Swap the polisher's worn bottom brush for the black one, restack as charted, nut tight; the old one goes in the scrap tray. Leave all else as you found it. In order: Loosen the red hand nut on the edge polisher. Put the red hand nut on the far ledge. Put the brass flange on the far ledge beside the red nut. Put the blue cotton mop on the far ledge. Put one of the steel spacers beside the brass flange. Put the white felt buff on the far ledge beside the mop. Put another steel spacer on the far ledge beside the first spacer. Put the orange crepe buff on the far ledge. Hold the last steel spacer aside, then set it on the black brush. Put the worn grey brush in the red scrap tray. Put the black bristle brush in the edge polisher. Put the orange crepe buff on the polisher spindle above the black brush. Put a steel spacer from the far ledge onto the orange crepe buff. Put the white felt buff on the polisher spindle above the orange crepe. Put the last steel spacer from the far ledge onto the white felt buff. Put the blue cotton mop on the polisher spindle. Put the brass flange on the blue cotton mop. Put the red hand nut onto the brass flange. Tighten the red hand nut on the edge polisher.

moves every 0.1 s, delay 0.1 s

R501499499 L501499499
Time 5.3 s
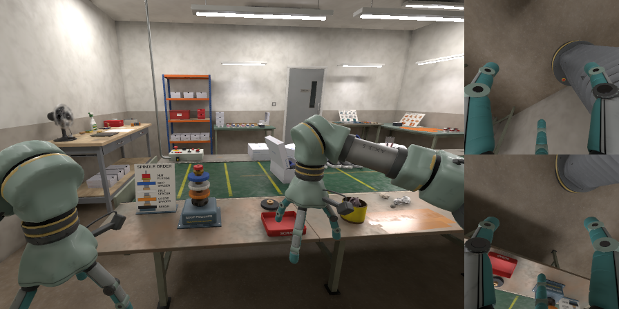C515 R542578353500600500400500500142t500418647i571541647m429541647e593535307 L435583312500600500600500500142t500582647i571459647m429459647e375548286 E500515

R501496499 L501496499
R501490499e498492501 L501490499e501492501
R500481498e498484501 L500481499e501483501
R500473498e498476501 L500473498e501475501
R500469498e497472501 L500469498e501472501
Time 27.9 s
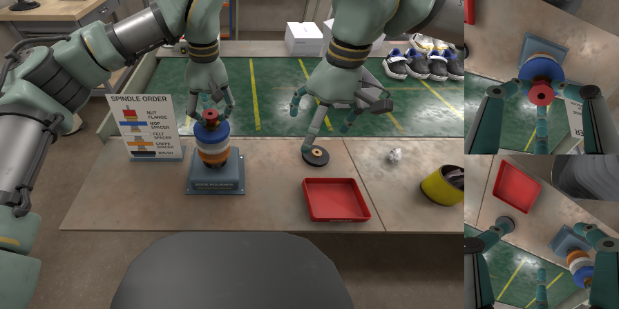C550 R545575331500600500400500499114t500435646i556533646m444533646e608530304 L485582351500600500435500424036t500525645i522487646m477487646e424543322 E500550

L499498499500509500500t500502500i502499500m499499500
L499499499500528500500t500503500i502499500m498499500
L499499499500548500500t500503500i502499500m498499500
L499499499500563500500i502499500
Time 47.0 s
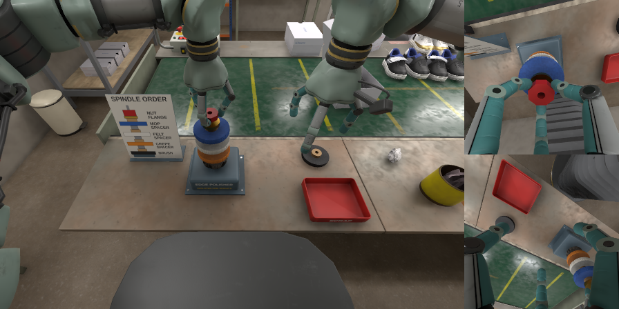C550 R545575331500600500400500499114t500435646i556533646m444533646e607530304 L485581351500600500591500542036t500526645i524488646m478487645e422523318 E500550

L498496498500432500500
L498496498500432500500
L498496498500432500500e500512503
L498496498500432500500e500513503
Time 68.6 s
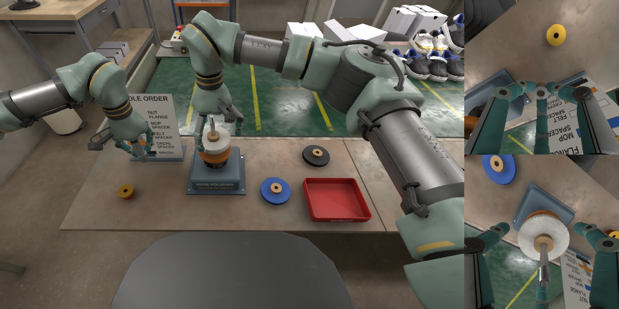C550 R487598351500600500400500499114t500435647i556532647m444532647e552544325 L432615345501600500400501500019t500517646i516491646m485492645e380557297 E500550

R501509499 L482554499t500488494i483513489m512505494
L490549499t500487493i481514487m514506492
L496540499t500486493i480515487m515507492
L499531499m515506492
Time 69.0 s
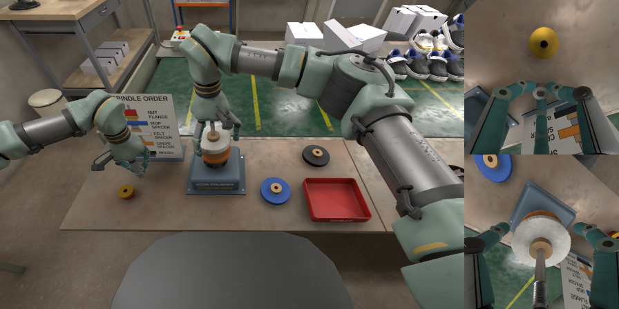C550 R486602351500600500400500499114t500435647i556532647m444532647e551547325 L424635345501600500400501500019t500517646i516491646m486492645e377567292 E500550

L501521499t500491495i486511491m509502496
L502513499
hold
L501501499
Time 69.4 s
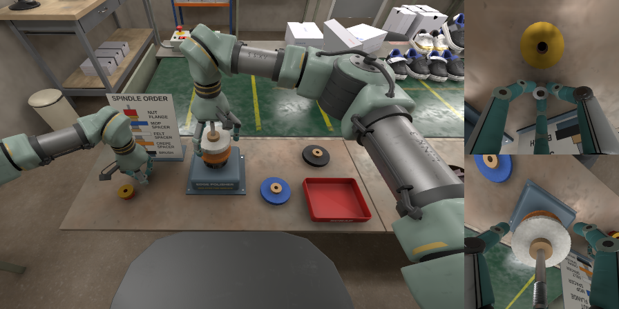C550 R486602351500600500400500499114t500435647i556532647m444532647e551547325 L423645345500600500400500500019t500517645i517491646m486492645e378572292 E500550

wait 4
R502499499 L502498499
Lt501491496i485511491m508503496
hold
hold
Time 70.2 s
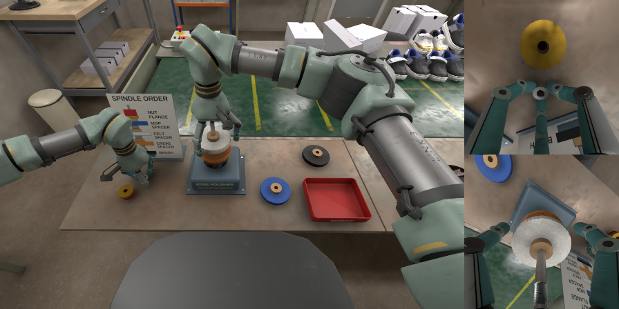C550 R486602351500600500400500499114t500435647i556532647m444532647e552547325 L424645345500600500400500500019t500517645i517491646m485491645e379572292 E500550

Rt500506500i497498500m503498500 Lt500493497i489509494m506502498
Rt500514500i490494500m510494500 Lt500497499i496503498m502501499
Ri490494500 Lt500501500i501500500m499500500
Ri490494500m510494500 Lt500502500i502499500m498499500
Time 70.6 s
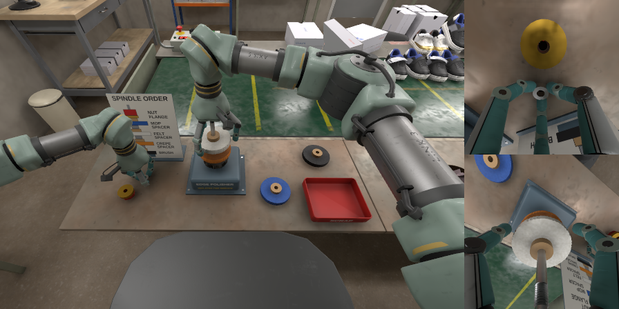C550 R486602351500600500400500499105t500441647i553531647m447531647e552547325 L424645345500600500400500500020t500518645i517491646m485492645e379572292 E500550

Rt500492500i499500500m510494500 Lt500503500i503499500m497498500
Rt500496500i495497500m504498500 Lt500504500i503498500m497497500
Rt500505500i487493499m511494499 Lt500505501i504497500m496497501
R502498498t500515499i478487497m520489496 Lt500505501m496497501
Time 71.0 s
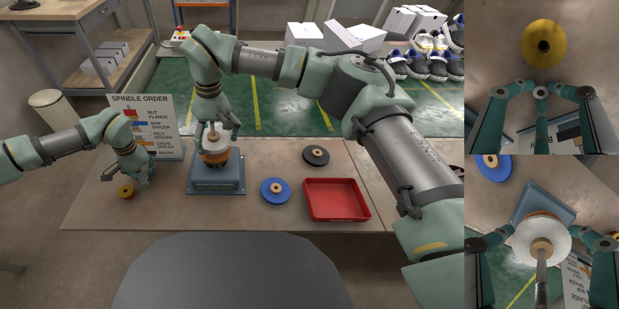C550 R486602351500600500400500499096t500441647i548528647m454526647e552547325 L424645345500600500400500500027t500521646i520489646m482490645e379572292 E500550

Rt500515499i477487496m522488496 Li503498500
R502497499 L501497499m497499500
R502490499i478488497 L501490499t500502500m498499500
R502479499 L501480499t500501500
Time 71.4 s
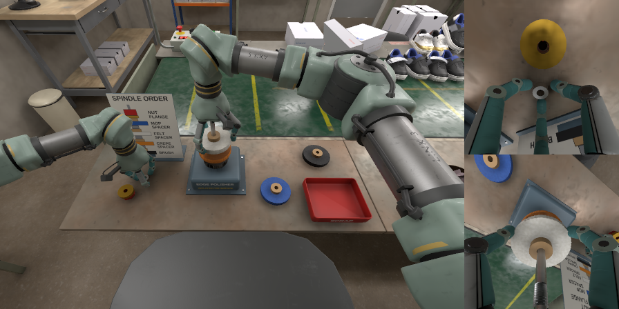C550 R486602351500600500400500499091t500445647i546526646m455526647e552547325 L424645345500600500400500500035t500526647i523487646m478487646e379572292 E500550

R502464498 L502465499
R502452498 L505454499
R502445498 L511452498500500497500
R503442498 L518455498500500493500
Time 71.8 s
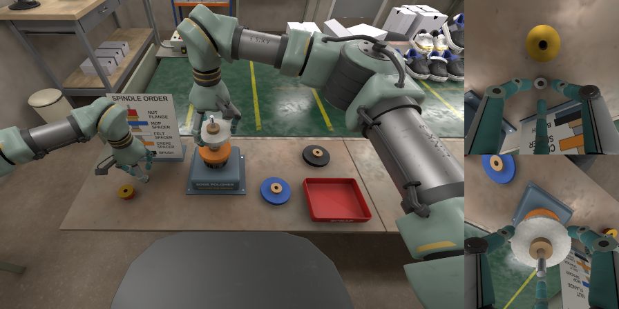C550 R486593351500600500400500499091t500445647i546526646m455526647e552540324 L424635345500600500400500500037t500527647i523486646m477487646e378567292 E500550

R506444498 L531455497500500487500
R512449496 L543453497500500482500
R528466492 L552450497500500478500
R546484487 L555450498500500477500
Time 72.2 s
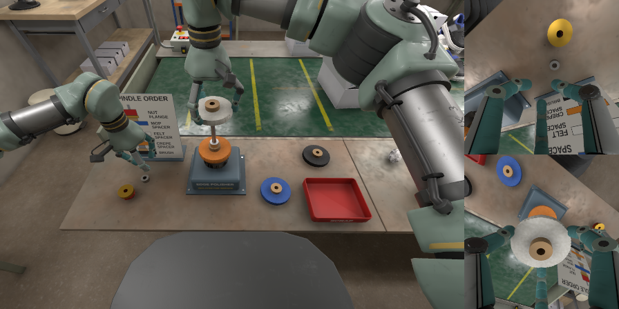C550 R488574351500600500400500499091t500445647i546526646m455526647e551526322 L434620345514599501401514500037t500527647i523486646m477487646e377563293 E500550

R562501483i477489497 L553455498500500478500
R569512481 L549463500500500481500
R564529480 L544474504500500486500
R554545480 L543483508500500492500
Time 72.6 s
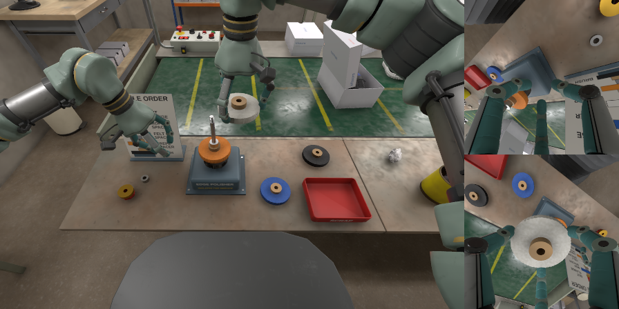C550 R506572346500600501400500499091t500444647i546526646m455525647e570526320 L453604344539592501408539500037t500527647i523486646m477487646e380564296 E500550

R542559481 L547493514500500496500
R534566483e537553494 L552499518
R530569484e532554492 L553503515
R529570484 L549504509
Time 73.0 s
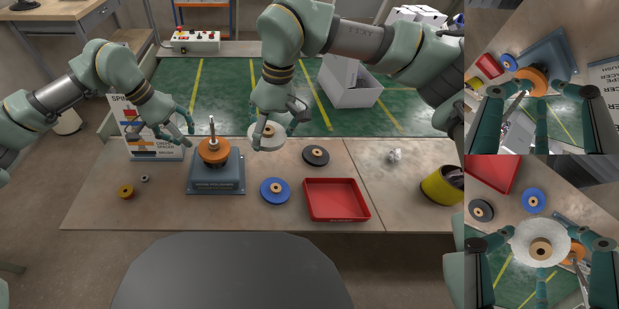C550 R522590340500600501400500499091t500444647i546526646m455525647e588540318 L469600349546589500411546500037t500527647i523486646m477487646e390565305 E500550

R527569484 L537509502
R524566485i478490497m522490497 L524513499
R517561489 L513516498
R510555493 L506515499
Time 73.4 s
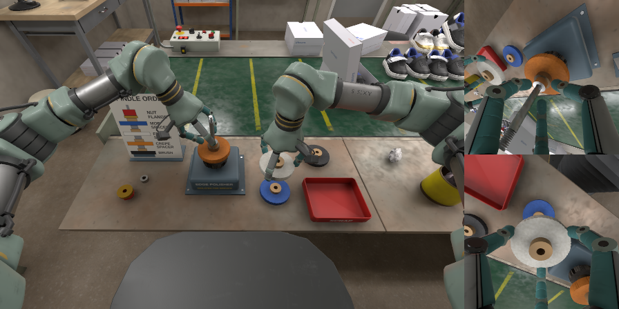C550 R531615335500600500400500499091t500444647i546526646m455525647e598557313 L483603351545589500411545500037t500527647i523486646m477487646e400568312 E500550

R504545496 L502509499
R501536498
R500524499
R500515499
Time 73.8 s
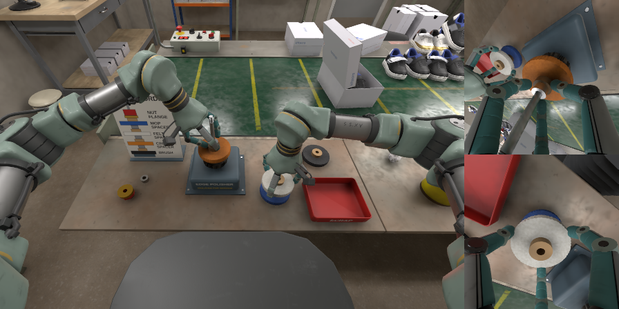C550 R534633333500600500400500499091t500445647i546526646m455525647e600569310 L484607352546589501411546500036t500525646i523486646m477487646e401570312 E500550

R500507500 Lt500502501
hold
Lt500503501
hold
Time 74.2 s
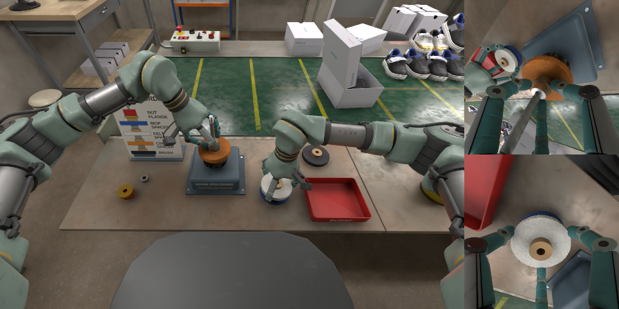C550 R534637334500600500400500499091t500445647i546526646m455525647e600571310 L484607352545589501411545500036t500525646i523486646m477487646e401570312 E500550

hold
Lt500504501
Lt500504502
hold
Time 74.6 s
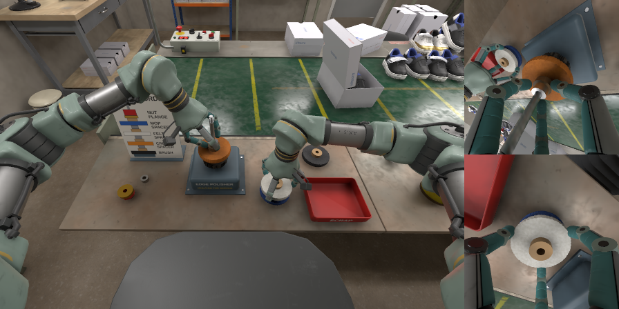C550 R534637334500600500400500499091t500445647i546526646m455525647e600571310 L484607352545589501411545500037t500525646i523486646m477487646e401570312 E500550

R499498499
Lt500504502
Ri477490497m523490497
hold
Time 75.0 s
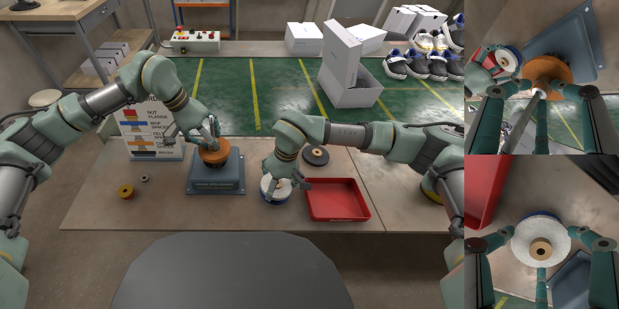C550 R534637334500600500400500499091t500445647i546526647m455526647e600571310 L484607352545589501411545500037t500526647i523486646m477487646e401570312 E500550

hold
Rt500506500i488495499m512495499 Lt500501500i493504500m506504500
Rt500499500i499500500m500499500 Lt500499500i490506500m509505500
Rt500498500i501501500m499501500 Lt500499500i490506500m510505500
Rt500497500i502501500m498501500 Lt500497499i499501498m500500499
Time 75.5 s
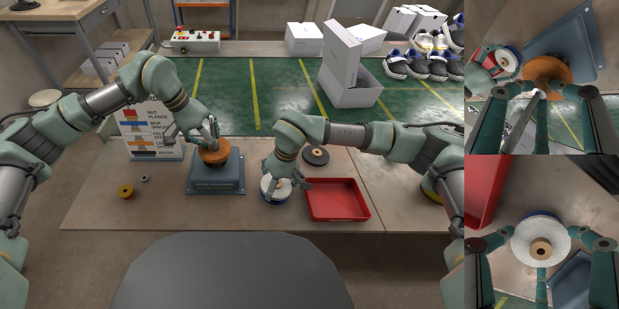C550 R534637334500600500400500499093t500443647i547527647m454526647e600571310 L484607352545589501411545500028t500525646i518490647m483490646e401570312 E500550

Rt500497500i503502500m497502500 Lt500493498i495503496m503501497
Rt500493500i507504500m492505500 L501500499i494503495m504502496
Ri508505500m491506500 L501494499t500491497i490506495m508505496
L501487499500500501500t500491497i489507495m508505496
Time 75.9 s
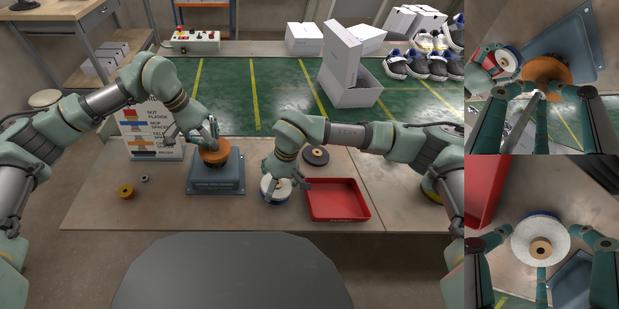C550 R534637334500600500400500499105t500438647i552530647m448529647e600571310 L484607352545589501411545500025t500522646i518489646m484490645e402570312 E500550

R501499499 L502482499500500505500t500490497i488507494m509506496
L502480499500500511500t500489496i487507494m509505496
L503480499500500516500t500490496i487507493m511505494
L503480499500500519500i486508493m513505494
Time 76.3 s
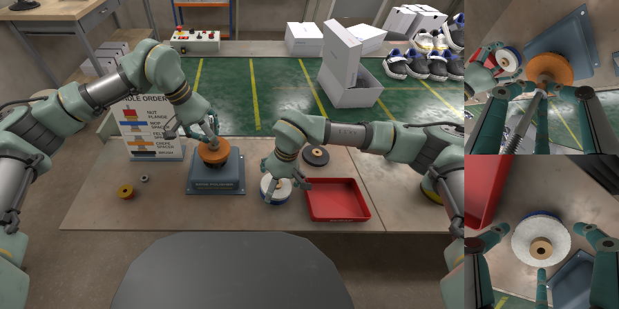C550 R534637334500600500400500499114t500435647i556532647m444533647e600571310 L485602351538592500408538500021t500518645i517491646m484493645e404565314 E500550

L503479499500500520500t500493497i488507494m511504495
L503479499500500520500m511503495
L503480499500500518500
L502483499500500516500i487507493
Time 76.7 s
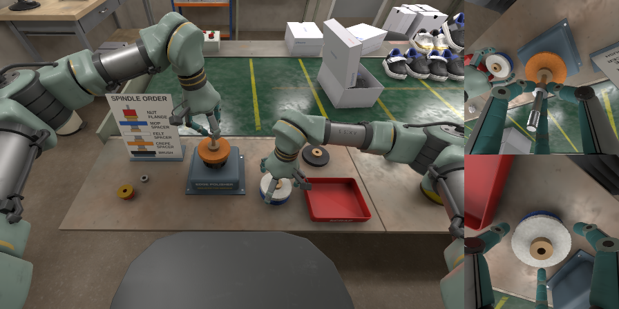C550 R534637334500600500400500499114t500435647i556532647m444533647e600571310 L485596351515599500401515500020t500518645i517491646m485493644e413551319 E500550

L502487498500500512500t500492496i485508492m513503494
L501490498500500508500t500490496i483509491m514504493
Lt500489495i481510490m516505492
hold
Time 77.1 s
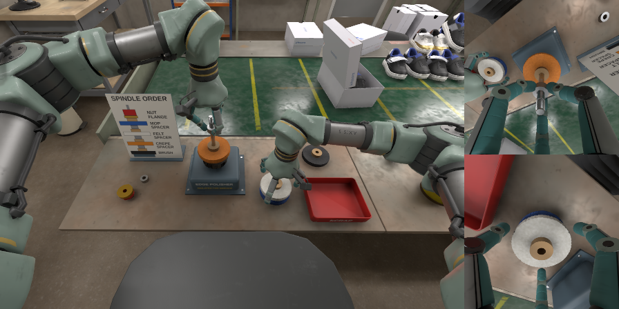C550 R534637333500600500400500499114t500435647i556532647m444533647e600571310 L485592351501600500400501500019t500517645i517491645m485493644e421541322 E500550

Lm516504492
hold
Li481510489
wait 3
L499498498i481509489m517503492
hold
hold
R499491499t500496500i504502500m497502500 L500491498
R498481500 L500482498
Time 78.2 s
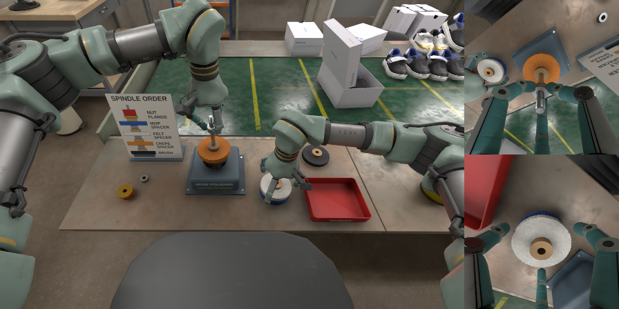C550 R534637333500600500400500499114t500435647i556532647m444533647e600571310 L485592351501600500400501500019t500517645i517491645m486493644e421541321 E500550

R493463504500500503500i503502500 L500467498
R487450509500500507500 L499456498
R477441515500500513500 L496451497i481510489m518502492
R469441521500500517500 L491454496500500501500
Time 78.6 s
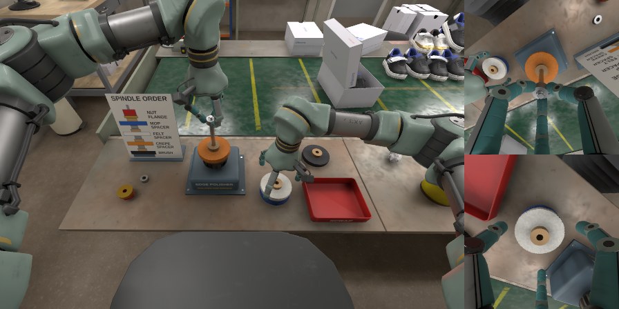C550 R532627335497600500400497499121t500431647i560534647m441534647e600566311 L485583351501600500400501500019t500517645i517491646m486493644e422534321 E500550

R463449526500500517500 L475468493
R460460528500500514500 L459484489
R459479527500500509500 L443500485
R460495523 L435510482
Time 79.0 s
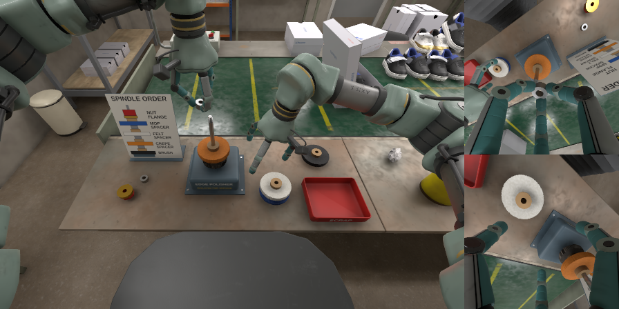C550 R519609344478597500403478499121t500431647i560534647m441534647e595561314 L478571350500600500400500500019t500516644i518491646m486491644e416526317 E500550

R465505516 L438526482
R471509510 L447540485
R475510504 L461555489i480509489m517504491
R477511501 L471562492
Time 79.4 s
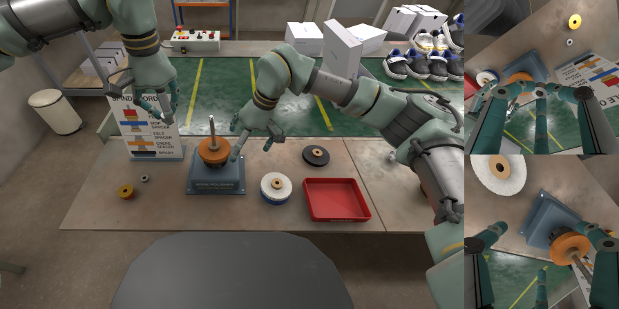C550 R507609351474597500403474499121t500431647i560534647m441534647e585562319 L457579344501600500400501500019t500516644i518491646m486491644e397532309 E500550

R477511500 L477567493
R478510499 L478568494
R480509498 L478568494t500496498i485506493m512501495
R484507498 L478567494i484506492
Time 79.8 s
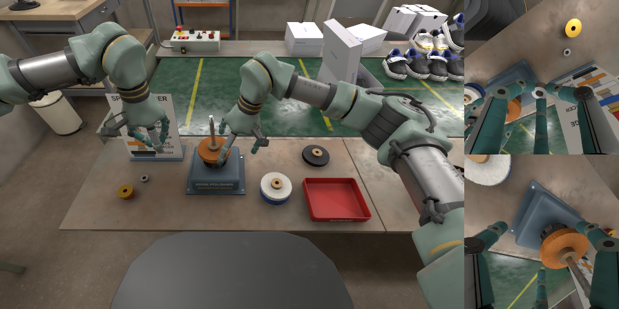C550 R499613351474597500403474499121t500431647i560534647m441534647e577565321 L447602342500600500400500500019t500516644i517490646m486491644e387547305 E500550

L480565494t500494497i481508490m515502493
R497501499 L484562495t500496499i483507492m512501495
L490556496t500494498i482508491m514502494
R501499499 L495550498t500493496i480509489m516503492
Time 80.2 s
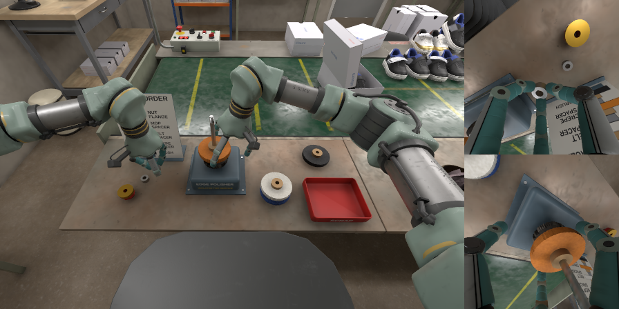C550 R495615351474597500403474499121t500431647i560534647m441534647e574566322 L440626340500600500400500500019t500516644i518490646m486491644e383561300 E500550

L498540499t500491495i478510488m518504491
L500531499
L500520499
L501513499t500495498i482508491m515502493
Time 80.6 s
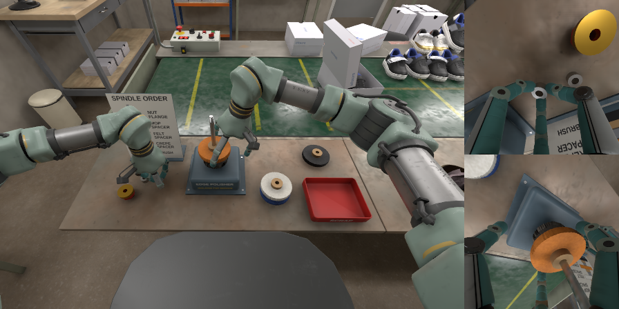C550 R494615351474597500403474499121t500431647i560534647m441534647e573566322 L438642340500600500400500500019t500516644i517490646m486491644e383570298 E500550

L501506499t500498499i485506492m512501494
Li483507492m512501495
Lt500496499i481507491m512501495
Lt500493497i480508489m514502493
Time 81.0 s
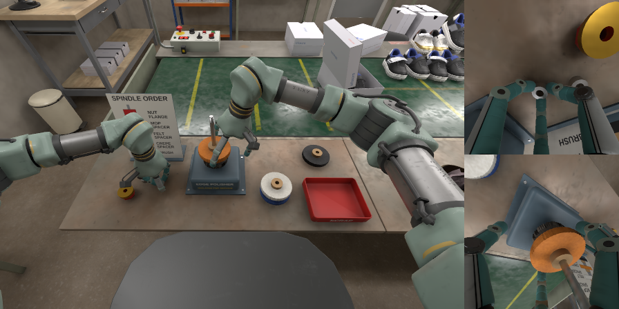C550 R494615351474597500403474499121t500431647i560534647m441534647e573566322 L438645340500600500400500500019t500517644i518490646m486491644e384572298 E500550

Lt500491496i478508488m516503492
Li478509488m517504492
Li479508489
hold
R502499499
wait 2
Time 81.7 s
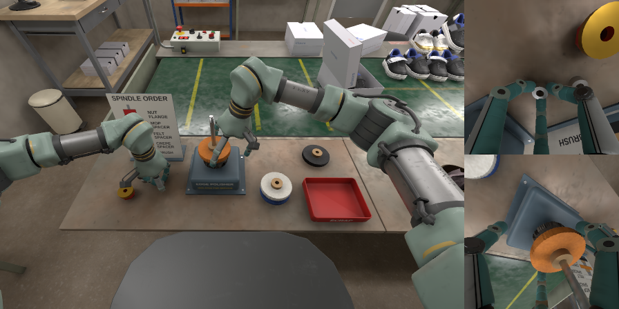C550 R494615351474597500403474499121t500431647i560534647m441534647e573566322 L438645340500600500400500500019t500516645i517491645m487491644e383572298 E500550

hold
Rt500506500i497498500m503498500 Lt500494497i484506492m512504494
Rt500514500i490494500m509494500 Lt500498499i494502498m505501498
Ri490494500m509494500 Lt500501500i501500500m499500500
R501498499i490494500m510494500 Lt500502500i502499500m498499500
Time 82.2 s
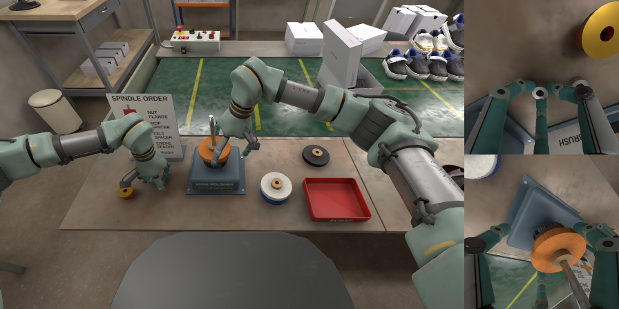C550 R495615351474597500403474499107t500441647i555531647m446531647e573566322 L438645340500600500400500500020t500517645i518490646m486491644e384572298 E500550

Ri501501500m499501500 Lt500503500i502498500m497498500
Rt500502500 Lt500503500i503498500
Rt500493500i495498500m504498500 Lm498498500
Rt500497500i489495500m510495500 Li503498501m499499500
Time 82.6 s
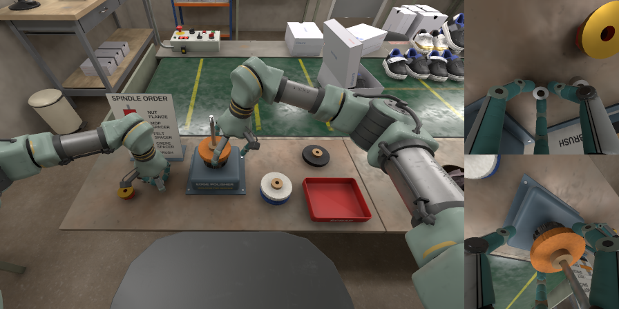C550 R495615351474597500403474499104t500446647i555531647m445531647e573566322 L438645340500600500400500500026t500521645i520489645m483490644e384572298 E500550

Rt500501500i485492500m515492500
R501497499 L501497499i502498501
R502491499 L501491499
R502481499 L501482499
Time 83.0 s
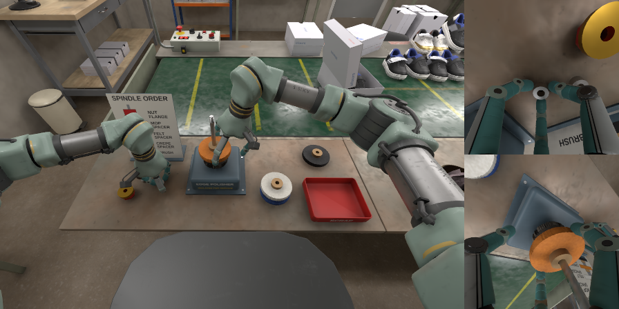C550 R495615351474597500403474499101t500445647i553528646m448528647e574566322 L439645340500600500400500500028t500521645i521488646m482489644e384572298 E500550

R502465499 L502468499t500502500m498499501
R503453499 L503458499t500504501m496498502
R503445499 L505457500500500499500m496498502e498476504
R503443499 L508463500500500496500t500503501m497499501
